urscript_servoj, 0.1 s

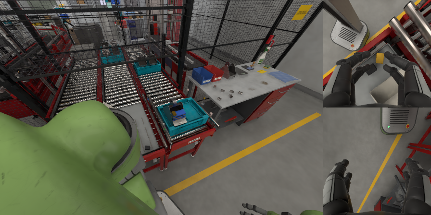R joints 19 -34 57 95 109 161 -1, 355 -291 198, 0 0 -100, 0 100 0, 126, tips 18 -74 147, 18 74 147, -18 74 147, -18 -74 147. L joints 78 -39 76 51 121 125 -7, 74 481 95, -30 -15 -94, -43 90 -1, 31, tips 18 23 146, 18 -23 147, -18 -24 146, -18 23 147. Torso joints 836. Base. Head 43 46. Camera 90 56 884, 51 48 -72, 68 -73 0
servoj([0.3326, -0.6006, 0.9912, 1.6563, 1.8945, 2.8108, -0.0099]) # right
rq_move(0) # right
set_thumb([0.018, -0.074, 0.147]) # right
set_index([0.018, 0.074, 0.147]) # right
set_middle([-0.018, 0.074, 0.147]) # right
set_ring([-0.018, -0.074, 0.147]) # right
servoj([1.3573, -0.6748, 1.3201, 0.8902, 2.1048, 2.1822, -0.1251]) # left
rq_move(193) # left
set_thumb([0.018, 0.023, 0.146]) # left
set_index([0.018, -0.023, 0.147]) # left
set_middle([-0.018, -0.024, 0.146]) # left
set_ring([-0.018, 0.023, 0.147]) # left
set_torso([0.836])
set_base([0.000, 0.000, 0.0000])
set_head([0.7503, 0.7990])

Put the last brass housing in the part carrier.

servoj([1.3822, -0.6372, 1.2643, 0.8810, 2.1320, 2.1235, -0.1077]) # left
set_ring([-0.018, 0.023, 0.146]) # left
